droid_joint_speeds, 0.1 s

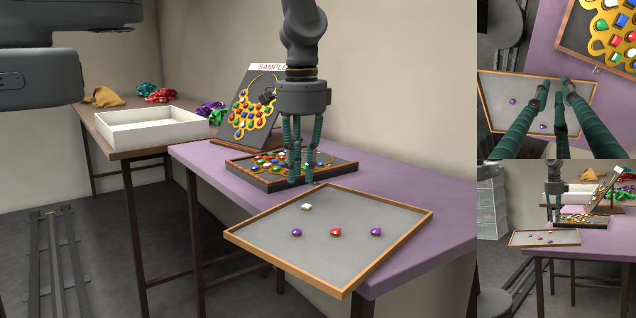R joints 7 5 55 111 -5 16 12, 552 -90 63, -1 0 -100, 45 89 0, 28. Torso joints 842. Camera 98 -652 325, 46 84 -30, 87 -49 -3

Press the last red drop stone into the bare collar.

[0.40, 0.09, 0.07, -0.06, -0.01, 0.02, -0.59, 0.78, 0.000]
